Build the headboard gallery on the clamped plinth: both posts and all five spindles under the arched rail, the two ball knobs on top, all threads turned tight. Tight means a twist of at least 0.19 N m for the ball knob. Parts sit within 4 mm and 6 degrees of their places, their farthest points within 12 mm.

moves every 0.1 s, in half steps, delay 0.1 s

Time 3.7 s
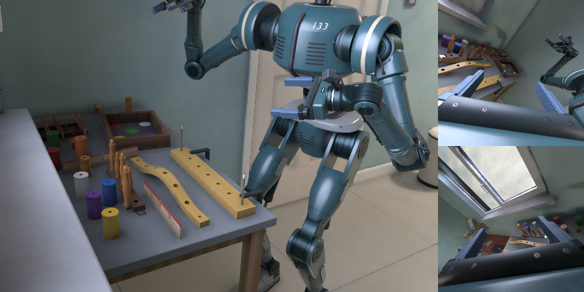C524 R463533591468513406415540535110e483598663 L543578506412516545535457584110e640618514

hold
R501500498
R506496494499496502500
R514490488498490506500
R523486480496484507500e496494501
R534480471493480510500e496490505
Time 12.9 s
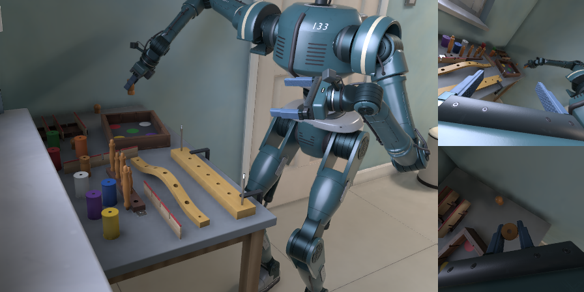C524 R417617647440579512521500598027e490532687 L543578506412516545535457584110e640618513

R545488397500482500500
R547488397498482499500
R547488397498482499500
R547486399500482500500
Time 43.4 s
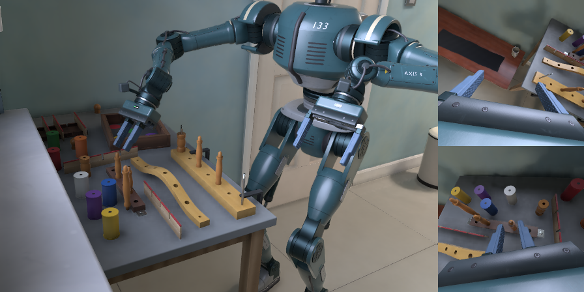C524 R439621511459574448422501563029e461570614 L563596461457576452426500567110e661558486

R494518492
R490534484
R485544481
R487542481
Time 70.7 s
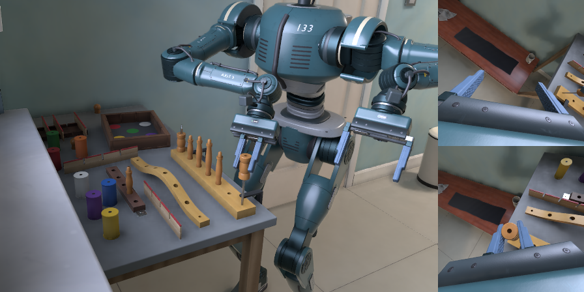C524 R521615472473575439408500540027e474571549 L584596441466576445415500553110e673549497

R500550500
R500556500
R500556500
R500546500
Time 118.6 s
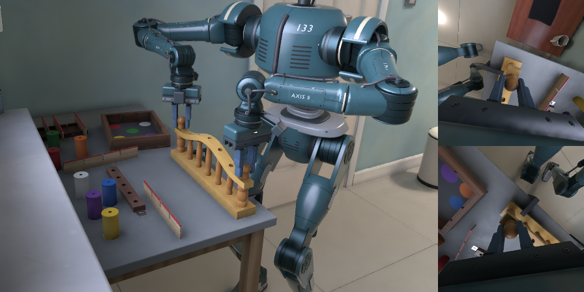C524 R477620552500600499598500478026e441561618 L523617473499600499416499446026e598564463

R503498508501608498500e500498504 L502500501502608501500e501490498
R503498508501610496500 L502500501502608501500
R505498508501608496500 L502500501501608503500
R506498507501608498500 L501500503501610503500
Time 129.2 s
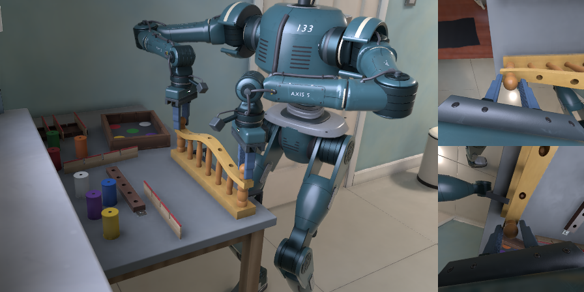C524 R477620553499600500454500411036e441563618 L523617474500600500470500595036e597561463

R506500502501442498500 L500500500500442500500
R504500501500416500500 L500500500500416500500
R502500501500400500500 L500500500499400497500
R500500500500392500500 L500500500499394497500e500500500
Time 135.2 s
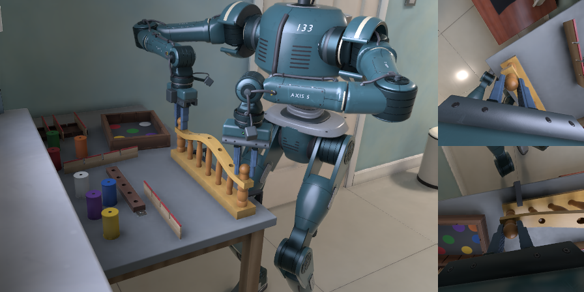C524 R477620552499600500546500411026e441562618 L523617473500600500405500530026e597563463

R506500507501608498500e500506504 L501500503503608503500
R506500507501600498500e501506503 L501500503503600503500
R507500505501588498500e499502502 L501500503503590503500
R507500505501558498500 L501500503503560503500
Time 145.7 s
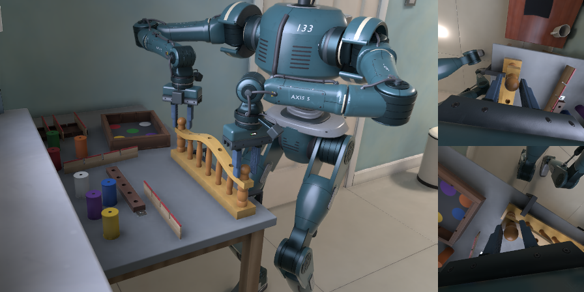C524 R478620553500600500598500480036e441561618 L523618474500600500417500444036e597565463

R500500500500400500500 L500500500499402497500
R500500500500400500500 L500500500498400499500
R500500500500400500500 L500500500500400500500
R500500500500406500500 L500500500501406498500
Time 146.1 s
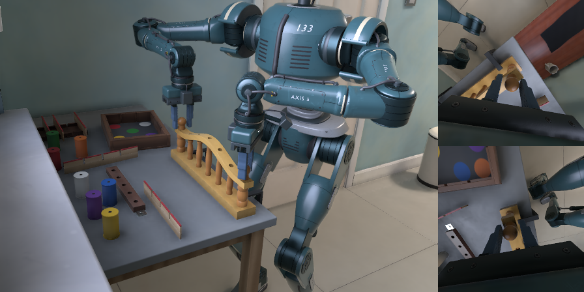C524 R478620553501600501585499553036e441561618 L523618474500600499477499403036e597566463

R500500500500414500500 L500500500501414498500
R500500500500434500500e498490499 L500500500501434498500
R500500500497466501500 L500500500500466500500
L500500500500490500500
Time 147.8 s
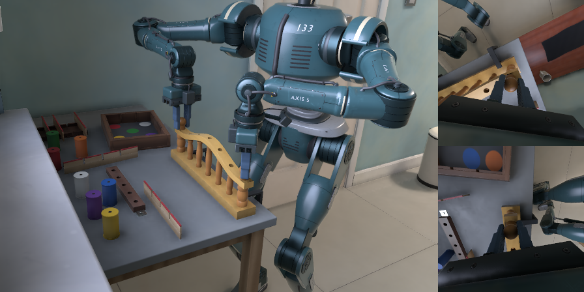C524 R477620553500600500583500556025e441560617 L523618473501600499481499402025e597566463

R502502505501600498500 L499502504503602503500
R502502505501600498500e500500504 L499500504503602503500e503488497
R502502505501602498500 L500500504503602503500
R502500505501602498500 L500500506503600503500
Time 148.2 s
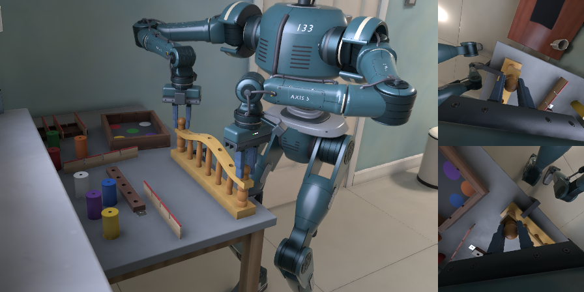C524 R477620553499600500599501485025e441561617 L523618473500600499419500441025e597565463

R502500505499600497500 L500500506503600503500
R502500505499600497500 L500500506503602503500
R502500505499602497500e502502505 L502500507503602503500
R502500505499602497500 L502500507503600503500
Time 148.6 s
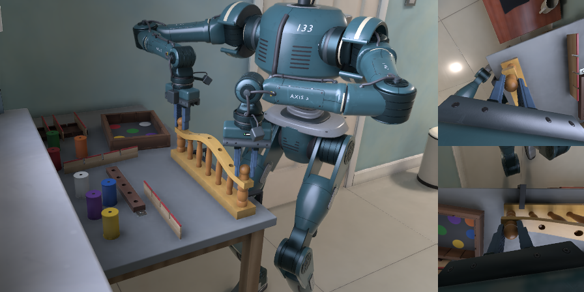C524 R477620553499600501562501422025e441563618 L523618473501600499401501512025e597564463

R502500505499600497500 L502500507505600504500
R502500505499600497500 L503500508506602502500e505492498
R502500505498598499500e500498506 L504500506506598502500
R502500505498590499500 L504500506506590502500
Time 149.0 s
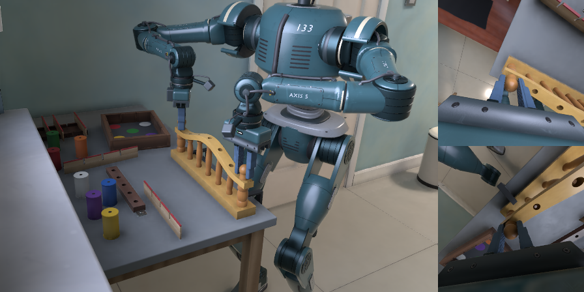C524 R477620553500600501494501400025e441564618 L522618473501600498434502575025e596562463

R502500505498570499500 L504500506506572502500
R502500505498540499500 L504500506506540502500
R502500505498518499500 L505500504506516502500
hold
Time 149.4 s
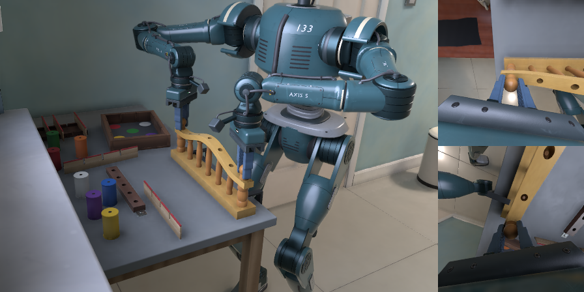C524 R477620553500600501457501409025e441564618 L522618473500600498467502594025e596562463

hold
R502500501500500500500 L502498501500500500500
hold
hold
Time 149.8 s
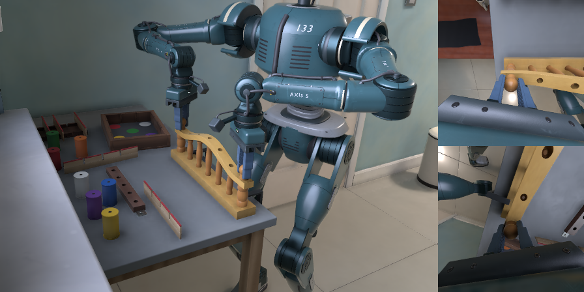C524 R477620553500600501457501410025e441564618 L522618473500600498467502595025e597562463

hold
R500500500 L500500500
hold
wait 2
R500500500500500500519 L500500500500500500519
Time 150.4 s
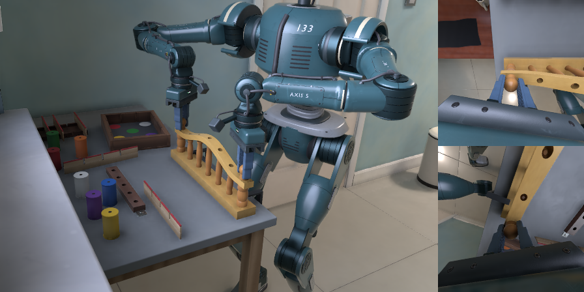C524 R477620553500600501457501410025e441564617 L522618473500600498467502595025e597562463

hold
hold
hold
hold
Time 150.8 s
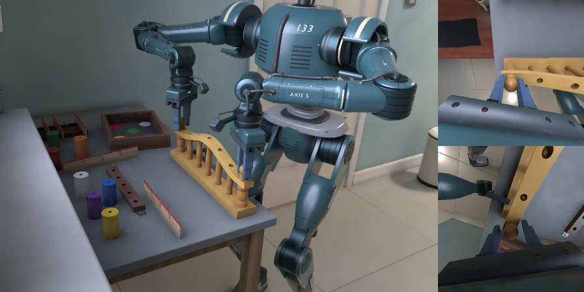C524 R477620553500600501457501410044e441564617 L522618473500600498467502595025e597562463

hold
hold
hold
R500498500 L502498501
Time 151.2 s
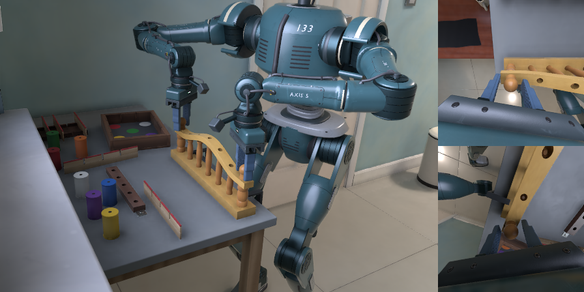C524 R477620553500600501457501410044e441564617 L522618473500600498467502595044e597562463

R501490503500502500500 L504490501502502501500
R502478505498506499500 L505478504504506500500
R502454507 L507454503
R501434513 L511434504
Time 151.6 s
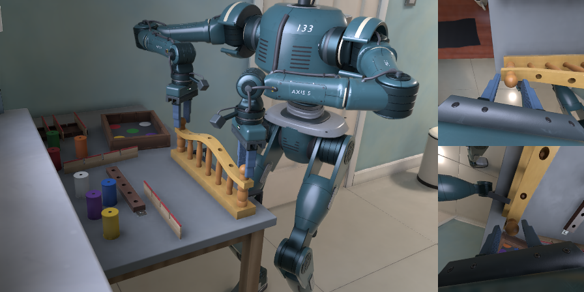C524 R478617553500600500454500411044e441563618 L523614474500600500470500595044e597561463

R502434533 L531434508
R502446550 L549446513
R502462546 L545462511
R503478531 L529478507
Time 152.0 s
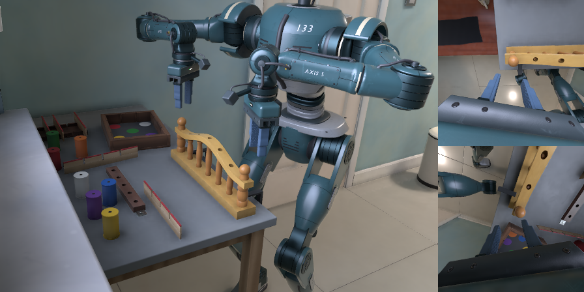C524 R478603561500600500454500411044e442557625 L531601476500600500470500595044e603556462

R501490513 L514490503
hold
hold
hold
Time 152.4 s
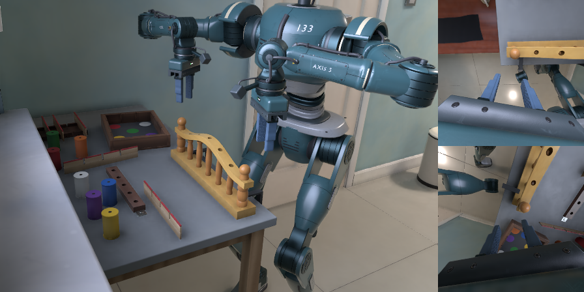C524 R478601564500600500454500411044e442556629 L533599477500600500470500595044e607554462

hold
hold
hold
hold
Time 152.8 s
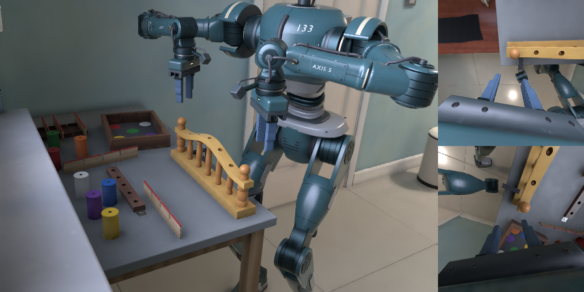C524 R478602564500600500454500411044e442556629 L533599477500600500470500595044e606554462

hold
hold
hold
hold
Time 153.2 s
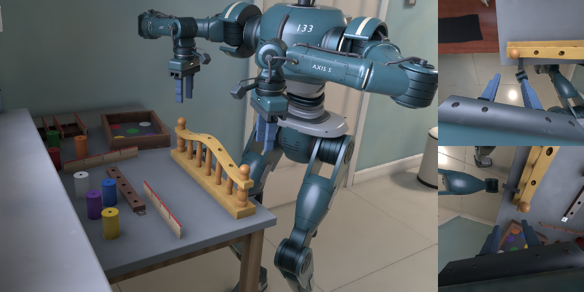C524 R478602564500600500454500411044e442556629 L533599477500600500470500595044e606554462

done
